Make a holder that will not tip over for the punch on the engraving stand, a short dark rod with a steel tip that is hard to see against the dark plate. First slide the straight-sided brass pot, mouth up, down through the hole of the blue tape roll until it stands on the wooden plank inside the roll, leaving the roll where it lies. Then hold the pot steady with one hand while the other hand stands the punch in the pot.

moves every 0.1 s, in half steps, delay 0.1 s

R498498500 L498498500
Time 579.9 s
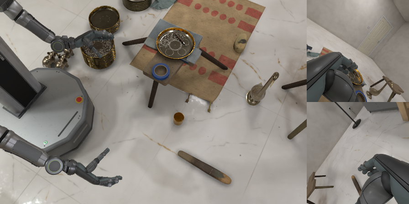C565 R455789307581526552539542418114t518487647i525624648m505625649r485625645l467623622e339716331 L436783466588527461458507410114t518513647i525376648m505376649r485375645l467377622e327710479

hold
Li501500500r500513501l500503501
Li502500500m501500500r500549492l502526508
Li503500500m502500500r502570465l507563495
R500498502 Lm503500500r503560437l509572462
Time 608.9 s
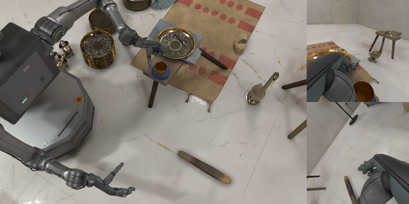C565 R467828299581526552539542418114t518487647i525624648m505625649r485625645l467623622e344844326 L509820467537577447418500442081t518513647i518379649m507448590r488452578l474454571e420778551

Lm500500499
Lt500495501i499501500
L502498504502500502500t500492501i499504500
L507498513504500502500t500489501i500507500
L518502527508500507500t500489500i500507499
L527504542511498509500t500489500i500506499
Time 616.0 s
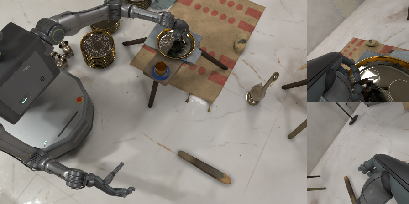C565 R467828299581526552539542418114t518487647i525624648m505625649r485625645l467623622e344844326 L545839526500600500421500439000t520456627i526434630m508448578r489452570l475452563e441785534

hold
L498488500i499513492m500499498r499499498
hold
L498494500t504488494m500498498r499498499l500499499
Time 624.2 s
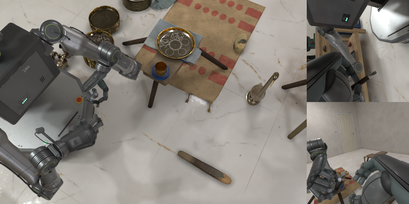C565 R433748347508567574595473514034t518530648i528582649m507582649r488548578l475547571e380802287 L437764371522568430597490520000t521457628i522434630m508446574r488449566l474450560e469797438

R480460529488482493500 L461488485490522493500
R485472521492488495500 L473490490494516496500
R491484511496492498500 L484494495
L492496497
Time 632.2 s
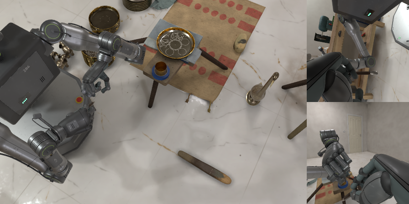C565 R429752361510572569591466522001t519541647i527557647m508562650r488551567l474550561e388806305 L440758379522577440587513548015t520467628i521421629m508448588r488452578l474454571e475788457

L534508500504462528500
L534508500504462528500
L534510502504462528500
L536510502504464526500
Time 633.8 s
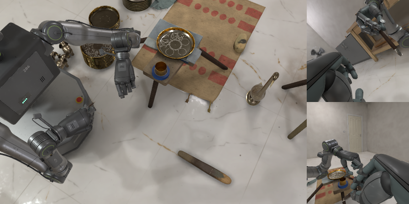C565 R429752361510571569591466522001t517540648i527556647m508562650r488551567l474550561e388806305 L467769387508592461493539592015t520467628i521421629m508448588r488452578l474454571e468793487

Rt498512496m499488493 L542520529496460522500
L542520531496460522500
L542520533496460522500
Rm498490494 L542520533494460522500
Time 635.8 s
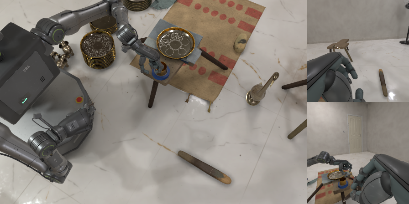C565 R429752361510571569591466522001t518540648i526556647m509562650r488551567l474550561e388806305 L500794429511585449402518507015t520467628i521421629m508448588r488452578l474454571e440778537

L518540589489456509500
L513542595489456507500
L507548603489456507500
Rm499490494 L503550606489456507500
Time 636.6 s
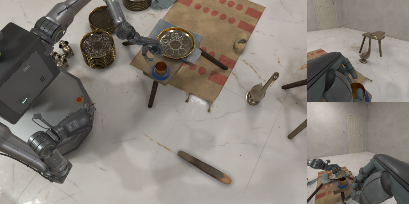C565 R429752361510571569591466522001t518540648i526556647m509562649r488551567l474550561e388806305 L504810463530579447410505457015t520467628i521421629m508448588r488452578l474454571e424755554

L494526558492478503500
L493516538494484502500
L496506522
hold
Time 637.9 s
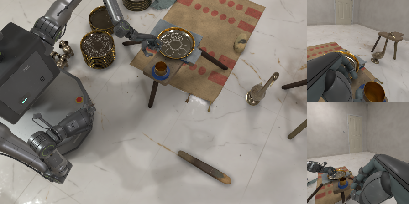C565 R429752361510572569591466522001t518540648i528557647m508562649r488551567l474550561e388806305 L503817475538576448419500442015t520467628i521421629m508448588r488452578l474454571e419748557

hold
L498498500
hold
Lt500501501i500499503m500500501
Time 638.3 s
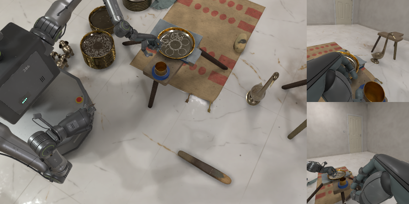C565 R429752361510572569591466522001t518540648i528557647m508562649r488551567l474550561e388806305 L503816475538576448418500442015t520467628i521421629m508448588r488452578l474454571e420747557

Lt501508510i499490513m499499514
Lt501520518i501473519m498489537
Lt501533518i505462515m499455555
Lt498534509i505470506m501431545
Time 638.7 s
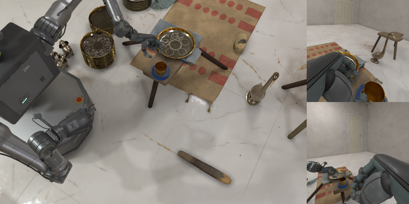C565 R429752361510572569591466522001t518540648i528557647m508562649r488551567l474550561e388806305 L503817475538576448418500442030t521476638i520409643m507448604r488452578l474454571e419748557

Lt498524502i506486501m502439523
Lt497512499i504495500m502470503
Lt498506499i503497499m500489499
hold
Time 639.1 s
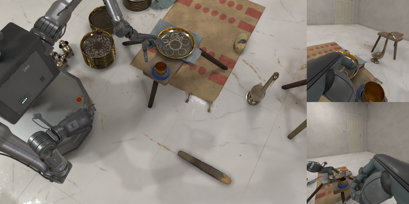C565 R429752361510572569591466522001t518540648i528557647m508562649r488551567l474550561e388806305 L503817475538576448418500442114t519511648i527378649m508379649r488452578l474454571e419748557

hold
L502504494t500495501i501501499m500506500
Rt500512496i499500500m498487493 L507514488t500494501i501501499m500506500
L514528477t500492501i500500499m500506501
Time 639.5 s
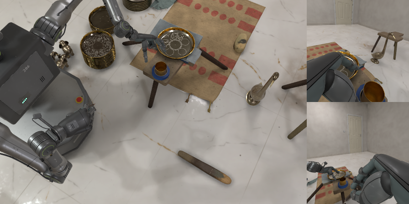C565 R429752361510571569591466522001t518540648i528557647m508562649r488551567l474550561e388806305 L503817475538577448418500442114t518512647i528382650m507376649r488452578l474454571e419749557

L518538471t500495500i500497498m500505500
L521548461i500496498
Rt498511497i500498499m501489494 L525554458500500500500i501495498
L523554457t500496500i501491497m500504500
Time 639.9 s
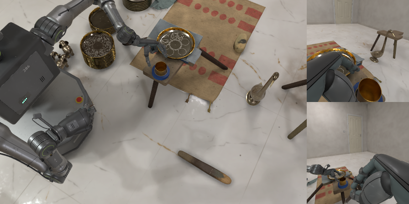C565 R429752361510572569591466522000t520541647i527558647m506561649r488551567l474550561e388806305 L507824470537577448418500442100t518503648i528387652m507385649r488452578l474454571e416773554

L521548463t500495500m500506500
Rt497512496i500499500m498490495 L514534473t500495500
L509522483t500495500m500505500
L505510492t500499500m500501500
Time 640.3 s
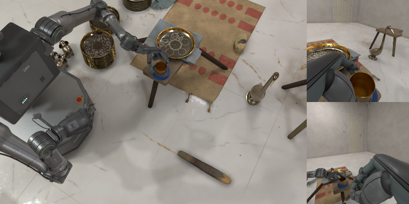C565 R429752361510572569591466522001t520540648i527557647m508561649r488551567l474550561e388806305 L511832464537577448418500442094t518498648i528384651m507390649r488452578l474454571e415797544

Lt500495500i500498499m500503500r500500499l500500499
L500498500t500499500i500495498r500500501l501500500
Lt500498500i500498498
Lt500496500i500497498m500505500r500500501
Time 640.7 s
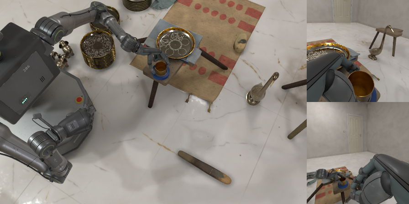C565 R429752361510572569591466522000t519541648i527557647m506561649r488551567l474550561e388806305 L511834463537577448418500442088t518495648i528385651m507393649r488452578l475454571e414800542

Li500497498
Lt500496500i501496498m501505500
Rt496511497m500489494 Lt500496500i501495498m501505501
Lt500496500i501492498m500505500
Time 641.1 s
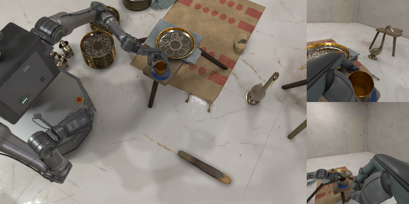C565 R429752361510572569591466522000t519541648i527557647m506561649r488551567l474550561e388806305 L511833463537577448419500442081t518491648i528387652m507398649r488452579l475454571e414800542

Lt500496500i500491497m500505500
Lt500496500m499500500
Lt500496500m500499500
Lt500498500i500497499m500502500
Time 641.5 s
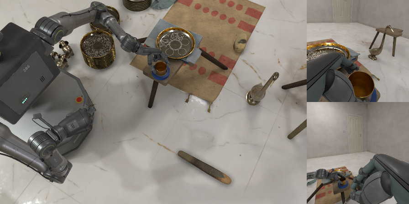C565 R429752361510572569591466522001t519540648i527556647m507561649r488551567l474550561e388806305 L511833463537577448418500442077t518487648i528383651m507401649r488452579l475454571e414800542

Lt500491499i501500500m500506499r500500497l500500498
Lt501484498i500504501m500510498r500500496l500500497
Lt501482498i500504501m500510498l501500497
Lt500483498i500504500m500512498r500500496l501499497
Ll501499497
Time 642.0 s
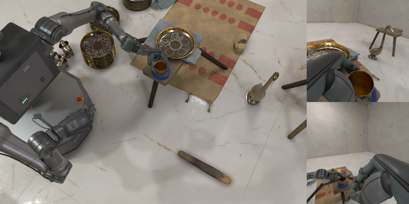C565 R429752361510572569591466522001t519540648i527556647m507561649r488551567l474550561e388806305 L511833463537577448419500442072t519484648i528387652m507402649r488452576l475453569e414801542

Lm500513498r500500497l500500497
Lt500484498i500497499r500500497l500500497
Lm500513498r500499497
Lr500499497l500499497
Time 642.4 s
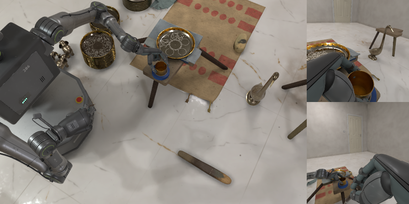C565 R429752361510572569591466522001t519540648i527556647m507561649r488551567l474550561e388806305 L511833463537577448419500442068t519483648i528393653m507402649r489452572l475453565e414801542

L500496500
L500492500r499499497l500499498
L500488500
L498480500
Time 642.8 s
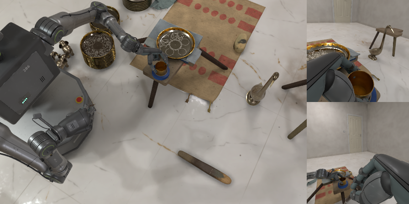C565 R429752361510572569591466522001t519540648i527556647m507561649r488551567l474550561e388806305 L511833463537577448419500442068t519483648i527393653m507402649r488451568l474452562e414800542

L498472500r500498499l500499499
L498464500
L498456500
L498448498
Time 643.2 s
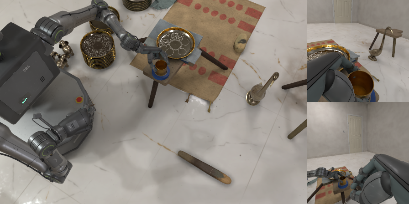C565 R429752361510572569591466522001t519540648i527556647m507561649r488551567l474550561e388806305 L511829463537577448419500442068t518483648i527393653m507402649r488449567l474451561e416797544

L499444490500502500500
L498444476
R502498498 L495450456500504500500
R508498497 L494456435500508500500
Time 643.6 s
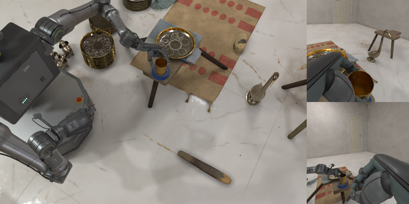C565 R429752361510572569591466522001t519540648i527556647m507561649r488551567l474550561e388806305 L511822462537577447418500442068t518483648i527393653m507402649r488449567l474451560e421788546

R523496492 L494466415500510500500
R539496487502500502500t496513496m499490494 L493472399500512500500
R560496478502502504500 L492478387500512500500
R578498471 L490478381500512500500
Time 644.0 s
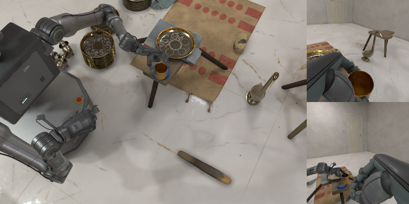C565 R433752359509571569591466522001t518540648i527556647m507561649r488551567l474550561e388805305 L510815447534577446415500447068t518483648i527393653m507402649r488449567l474451560e428798536

R597498465502504504500 L490480381498514500500
R609500459500504504500 L490480381498514500500
R619500460500506504500 L490480383498514500500
R621504460498506504500 L492480381500512500500
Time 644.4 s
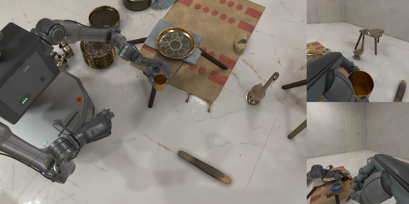C565 R450752354507571570593470521001t518540648i527556647m508562649r488551567l474550561e391801304 L509812426529577443411500454068t518483648i527393653m507402649r488449567l474451560e435817512

R623506464498506506500 L492480383500512500500
R622510468498506506500 L492480381500512500500
R622514476496506506500 L490478383500514498500
R620518482496504506500 L490478381500514498500
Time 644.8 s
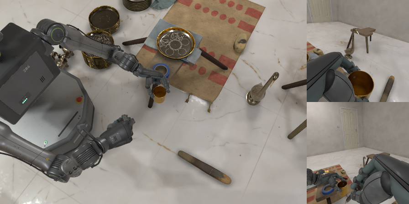C565 R472753348506572569594474520001t518540648i527556647m508562649r488551567l474550561e396793304 L508810406525577441408499460068t518483648i527393653m507402649r488449567l474451560e439828483

R617522490493504508500 L490480383500512500500
R613528496493502512500 L490480381498512500500
R606532503491502511500 L490480383498512500500
R598536509491502513500 L490480385498512498500
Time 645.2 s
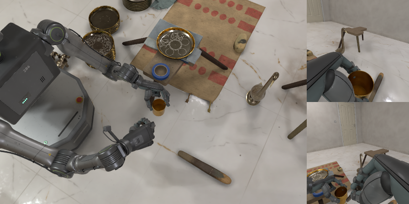C565 R492758346501575566596481520001t518540648i527556647m508562649r488551567l474550561e403782308 L507807385520577439405499468068t518483648i527393653m507402649r488449567l474451560e439832457

R583536512491502513500 L491480395500512498500
R569532513491502511500 L492482409500510500500t499484498i501496499
R551526512491500509500 L493486431500508500500
R533518510493500508500 L495488452
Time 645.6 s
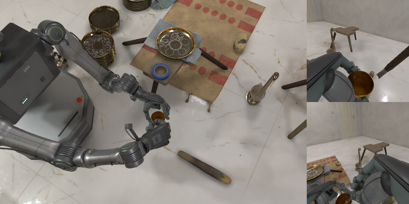C565 R505764348495577563597489521001t518540648i527556647m508562649r488551567l474550561e410769313 L506805369517577438404500473068t518483648i527393653m507402649r488449567l474451560e436831436

R518510505 L496492472
L497494486
Rt498512496
hold
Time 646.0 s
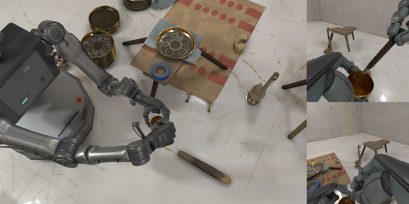C565 R509767349492579561597493522001t518540648i527556647m508562649r488551567l474550561e412763315 L505804363515577438403499475068t517483648i528393653m507402649r488449567l474451560e435830429

R498498500
Lt501484498
R498500502
R498506502
R498518506498502500500
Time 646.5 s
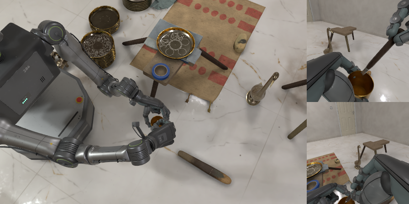C565 R509767349492579561597493521001t518540648i527556647m508562649r488551567l474550561e412763316 L505804363516577438403499475068t517483648i528393653m507402649r488449567l474451560e435830429

R497532508
R495548514498502498500
R495560520
R492566524
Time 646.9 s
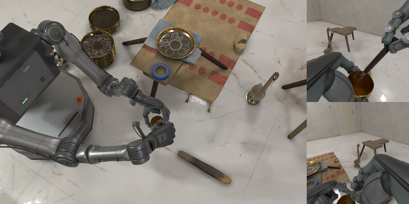C565 R510773350493580560598493521001t518540648i527556647m508562649r488551567l474550561e412767317 L505804363516577438403499475068t518483648i528393653m507402649r488449567l474451560e435830429

R492568524
R493562520 Lt502483498
R493554514
R495542508
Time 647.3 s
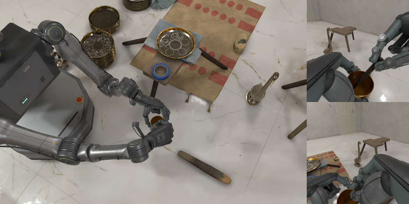C565 R509783354494580560598492520001t518540648i527556647m508562649r488551567l474550561e409777321 L505804363516577438403499475068t518483648i528393653m507402649r488449567l474451560e435830429

R496530504
R498516502
hold
hold
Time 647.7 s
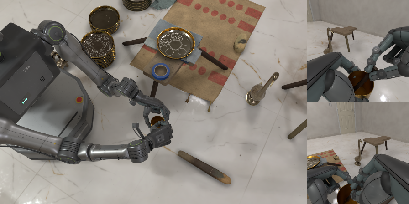C565 R508791355494580560598492520001t518540648i527556647m508562649r488551567l474550561e408781322 L505804363516577438403499475068t519483648i528393653m507402649r488449567l474451560e435830429

Rt499512496
hold
hold
hold
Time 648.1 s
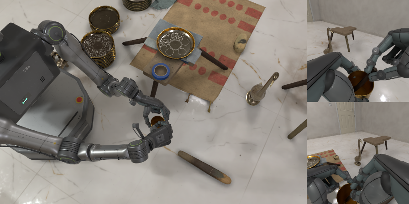C565 R508791355494580560598492520001t518540648i527556647m508562649r488551567l474550561e408781322 L505804363516577438403499475068t519483648i528393653m507402649r488449567l474451560e435830429

hold
hold
R498494498
hold
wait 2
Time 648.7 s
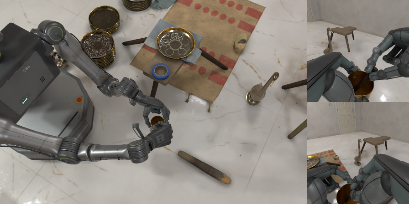C565 R508791355494580560598492520001t518540648i527556647m508562649r488551567l474550561e408781322 L505804363516577438403499475068t519483648i528393653m507402649r488449567l474451560e435830429

R496498500
R496502502
R496506502
R496510502
R496510500
R496510500
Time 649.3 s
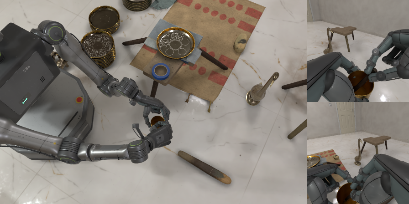C565 R508792355494580560598492520001t518540648i527556647m508562649r488551567l474550561e408782322 L505804363516577438403499475068t519483648i528393653m507402649r488449567l474451560e435830429

R498510502
R498494502 L498496500
Rm499490496
hold
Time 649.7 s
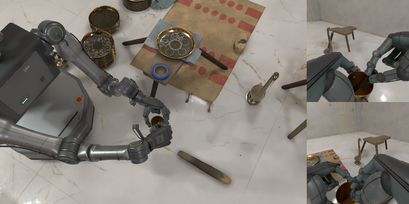C565 R508793355494580560598492520001t519541647i527556647m508562649r488551567l474550561e408783322 L505804363515577438403499475068t517483648i528393653m507402649r488449567l474451560e435830429

Ri499499499m499489494
hold
hold
Rt499506499i500499500m499494498
Rt500501500i501500500m500500501
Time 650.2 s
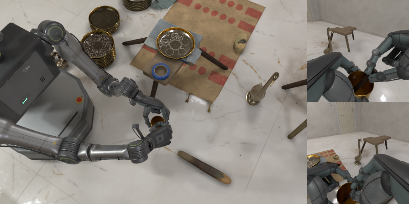C565 R508793355494580560598492520001t519540647i527556647m508562649r488551567l474550561e408782322 L505804363516577438403499475068t518483648i528393653m507402649r488449567l474451560e435830429

Rt500499500m500501500
Ri500501500
Rt500499499i500502500m500501499
Rm500501500
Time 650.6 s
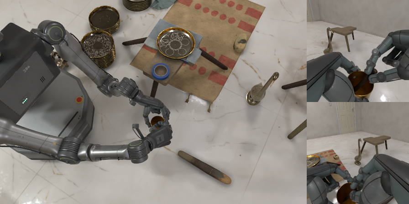C565 R508793355494580560598492520004t519538648i527557647m507564650r488551567l474550561e408782322 L505804363516577438403499475068t518483648i528393653m507402649r488449567l474451560e435830429

Rt500495500i500506501m500505500r500500501
Rt499492500i501514501m500513499r500500504l500500503
Rt499490500i500514501m500516499r500498504l500499504
Rt499492501i501516502r500497508l501496505
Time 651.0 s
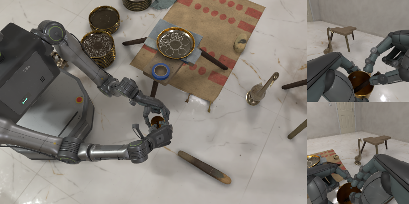C565 R508793355494580560598492520019t518533647i528566648m507572649r488551569l474549562e408782322 L505804363516577438403499475068t518483648i528393653m507402649r488449567l474451560e435830429

Rt500496500i500511501r500498506l501498506
Rt500500501r500500504l500500504
R498494498t500502500i500503500r500500503l500501503
R498486498t500503500l500500502
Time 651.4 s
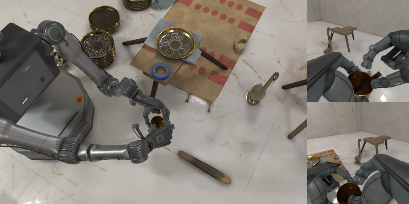C565 R508793355494580560598492520035t518527648i528579649m507581649r488548576l474547568e408782322 L505804363516577438403499475068t518483648i528393653m507402649r488449567l474451560e435830429

R498474494r500500502 Lt502484498i499495498
R499458490t500502500r500500502
R501446482
R504438474
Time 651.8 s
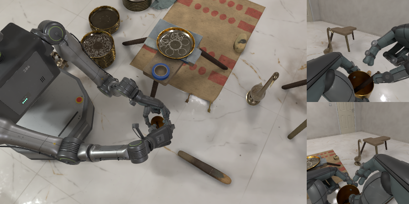C565 R508788354494580560598492520033t518530648i528580649m507581649r488548578l474547570e408780321 L505804363516577438403499475068t519483648i527392653m507402649r488449567l474451560e435830429

R507436462
R510438447
R510446445
R509458451
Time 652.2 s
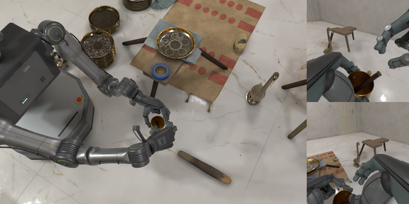C565 R510778347494580560598493521032t518531648i528580649m507581649r488548579l474547570e410771317 L505804363516577438403500475068t519483648i527392653m507402649r488449567l474451560e435830429

R504474468 Lt500484498i501496498
R501486484
hold
hold
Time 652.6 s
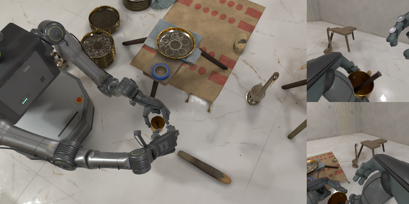C565 R511774342493580560598493521032t518531648i528580649m507581649r488548579l474547570e411763313 L505804363516577438403499475068t519483648i527392653m507402649r488449567l474451560e435830429

hold
L500496506
L499498516500498500500
L500500532500496500500
L501504546500494500500
L502506564500494500500
